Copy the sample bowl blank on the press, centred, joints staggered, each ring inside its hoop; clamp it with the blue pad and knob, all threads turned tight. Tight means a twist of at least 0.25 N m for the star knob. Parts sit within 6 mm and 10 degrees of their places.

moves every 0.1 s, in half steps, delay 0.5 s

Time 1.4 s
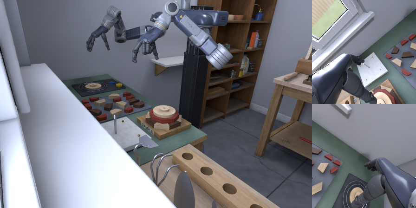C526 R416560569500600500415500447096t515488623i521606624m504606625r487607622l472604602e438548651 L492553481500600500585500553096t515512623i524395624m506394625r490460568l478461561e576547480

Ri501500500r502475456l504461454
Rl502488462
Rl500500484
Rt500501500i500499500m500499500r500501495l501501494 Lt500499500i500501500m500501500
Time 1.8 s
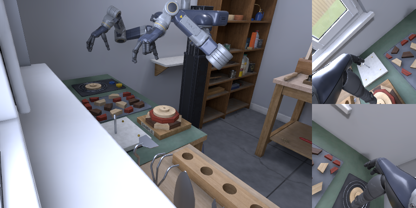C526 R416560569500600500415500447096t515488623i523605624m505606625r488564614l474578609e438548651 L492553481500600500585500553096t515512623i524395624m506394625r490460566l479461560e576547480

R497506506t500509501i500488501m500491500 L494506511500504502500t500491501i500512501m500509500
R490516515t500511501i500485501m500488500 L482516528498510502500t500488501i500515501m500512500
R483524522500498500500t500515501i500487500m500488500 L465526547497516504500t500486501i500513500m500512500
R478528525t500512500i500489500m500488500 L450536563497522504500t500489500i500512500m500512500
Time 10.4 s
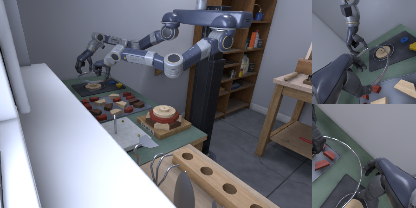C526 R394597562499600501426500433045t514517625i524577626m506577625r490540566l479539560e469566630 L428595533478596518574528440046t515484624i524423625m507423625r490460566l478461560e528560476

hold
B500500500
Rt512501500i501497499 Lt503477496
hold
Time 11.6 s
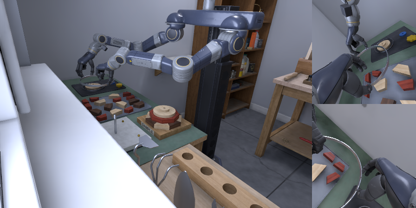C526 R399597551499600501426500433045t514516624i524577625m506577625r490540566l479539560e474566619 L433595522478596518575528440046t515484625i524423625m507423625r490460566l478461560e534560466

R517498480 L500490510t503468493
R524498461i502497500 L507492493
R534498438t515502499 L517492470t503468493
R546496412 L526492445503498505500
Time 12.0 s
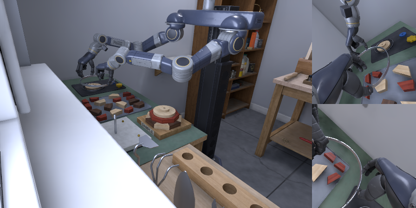C526 R399597550499600501427500432045t514517624i523577625m506577625r490540566l479539560e474567619 L433595523478596518575529440051t515489625i524423625m507423625r490460566l478461560e534560466

R554496397496496497500t515503499i502497500 L535492428
R557496389e481496453 L538492423504498503500e541514456
R557496389498496498500t516503500e477492448 L536492422e543508458
R557494389e479494440 L536494422e544512466
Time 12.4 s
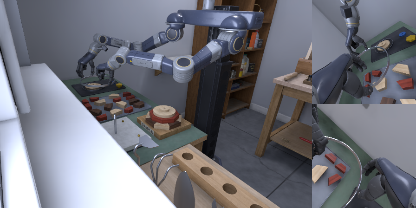C526 R401597546499600501427500432045t513517624i523577625m506577625r490540566l479539560e473567617 L435595519478596518575528440049t515487625i524423625m507423625r490460566l478461560e536561463

R559496390496496499500e481494437 L536494422502498502500t502469493e545514470
R559496390496496499500t517502499 L536492422e545510472
R561496390i502496500 L538494423e542510476
R561496388498496498500 L538494423504500503500t503469494e539510480
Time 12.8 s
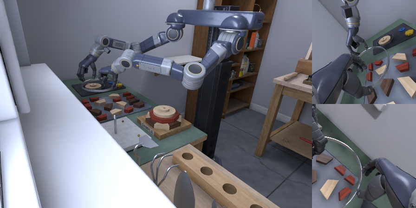C526 R409597527499600501428500431045t514517624i524577626m506577625r490540566l479539560e469566608 L443595500478596518576529442049t515487624i524423625m507423625r490460566l478461560e547564452

R559496390496494497500 L536494424503498505500t504470494e537510483
R561494390 L536494424e533504485
R561494390 L536494424502500502500
R561494390498496500500 L534494424
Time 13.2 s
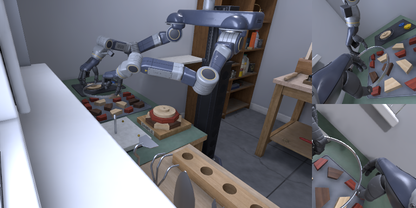C526 R417597507499600501429500430045t514517624i524577626m506577625r490540566l479539560e466564596 L452595480477596517577528443049t514487624i524423625m507423625r490460566l478461560e558567445

R561494392t516503500i501497499 L534496424504500503500
R563494392496496497500 L534494424504498503500
R563494392t516504500e522476408 L533496426502498502500e516488488
R560496394496494499500e528474407 L533496426t504470494e512484488
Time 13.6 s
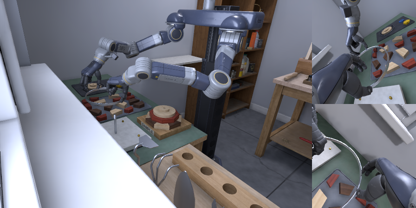C526 R426596486499600501430500429045t515516624i524577626m506577625r490540566l479539560e465561580 L461595460477596517578529444049t514487624i524423625m507423625r490460566l478461560e567568441

R560500400e536478410 L530504432502500502500e503488492
R550526425 L519528456e496502501
R538554451t515504499 L505554482e490514511
R528572472494498497500 L495570505
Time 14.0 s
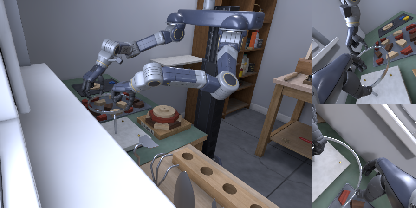C526 R434596466500600502431501428045t515516625i524577625m506577625r490540566l479539560e468557562 L470595441476596517579529446049t514487624i524423625m507423625r490460566l478461560e573567438

R523572483 L490572515
R522562487 L489562519t505471494
R524546485 L489546519
R524524485t514504499 L489524519
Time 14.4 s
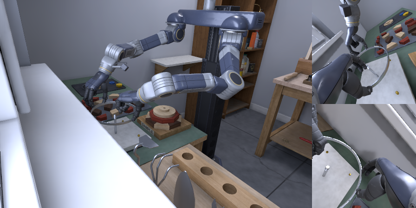C526 R440603452499600502432501427045t515517625i524577625m506577625r490540566l479539560e474556549 L477602427476596517579529447049t514487624i524423625m507423625r490460566l478461560e575567437

hold
hold
Ri501496500
Lt503471495
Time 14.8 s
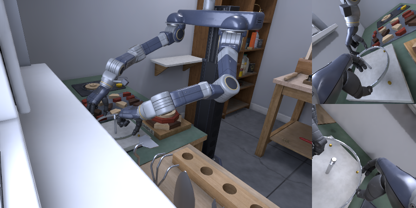C526 R440617452499600501432500426045t515517625i524577625m506577625r490540566l479539560e477562548 L476616427477596517579529446049t515487624i524423625m507423625r490460566l478461560e573572441

R520498487t514503499 L487498518
R520502489 L485502522
R520508491 L487508522
R520512489 L487512518t502469494
R522512487 L489510517
R522508487 L489506517
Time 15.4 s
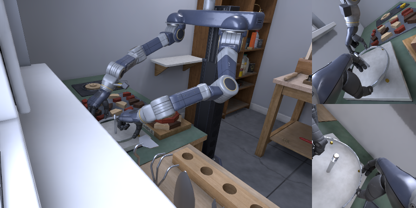C526 R440619452499600501432500426045t514517624i524577625m506577625r490540566l479539560e477563548 L476618427477596517579529446049t515487625i524423625m507423625r490460566l478461560e573573441

R522502485t514504500 L489502517
R520500485 L490498515
R516496490 L494498511t503469494
R511494496 L499496508
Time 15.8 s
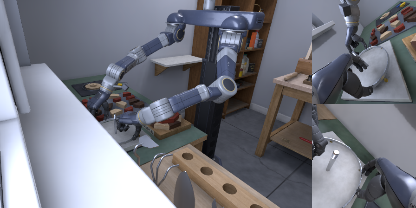C526 R440622452499600501432500426045t514517624i524577626m506577625r490540566l479539560e478564548 L476621427477596517579529446050t515488625i524423625m507423625r490460566l478461560e572573442

R504494499 L503496507
R502496500 L505494507
R504494499 L503494509
R507494497t510505499 Lt503482495
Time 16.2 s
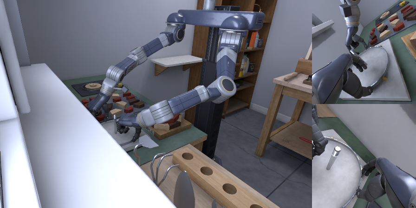C526 R440624452499600501432500426045t514516624i524576625m506577625r490540566l479539560e478565548 L476622427477596517579529446049t514487624i524423625m507423625r490460566l478461560e571574443

Rt509504499i500500499 Lt503485496
Rt508504499 Lt502487497
R507492495i499501500 L495492509t502489497
R507474495t507504500i499502501 L495474509t501490498
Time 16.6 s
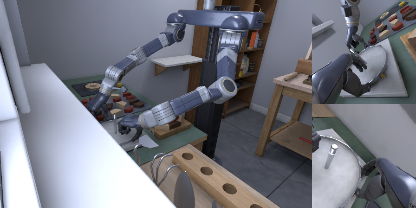C526 R439624453500600500433500426044t518516625i525574625m506577625r490540566l479539560e478565549 L478622426476596517579529446037t515475623i524423625m507423625r490460566l478461560e573574442

R507450497e488476500 L495450509t501492498e504482488
R499424508t506502500 L497420510t501493499e509474481
R491406521t506501500i500501500 L502400512t501494499e513472480
R485398530t504500500 L515406518500494500500t501496499e531482482
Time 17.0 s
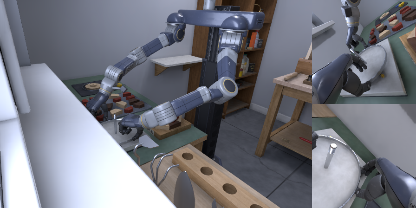C526 R439624453500600500433500426043t518517624i525574624m506577625r490540566l479539560e478565549 L478622426476596517579530446037t516475623i524423625m507423625r490460566l478461560e573574442

R481402534t502499500 L529424525498486498500t500499500e549494485
R484424528t495498500 L542446531497472493500t499508501
R489450519500500498500t493497500 L549462538496458489500t499511501
R494472511 L558468547496450487500t499510501
